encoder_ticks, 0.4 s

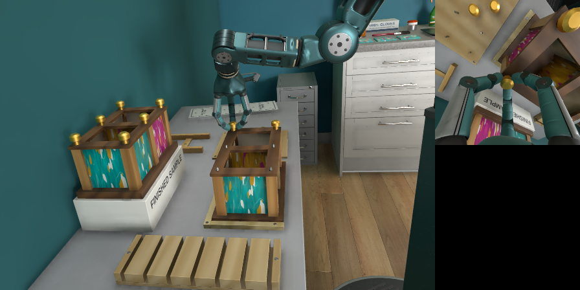R joints -63 25 76 -40 -95 -100, 346 365 154, -1 1 -100, -92 39 1, 20, tips 0 -19 152, 15 9 151, -16 9 151. Torso joints 833. Base. Camera -560 735 525, 86 -30 -40, -37 -92 -11
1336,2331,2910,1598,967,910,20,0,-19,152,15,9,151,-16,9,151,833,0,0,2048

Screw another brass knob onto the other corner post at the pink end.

1335,2351,2878,1589,924,973,25,0,-23,152,18,10,151,-18,10,152,833,0,0,2048
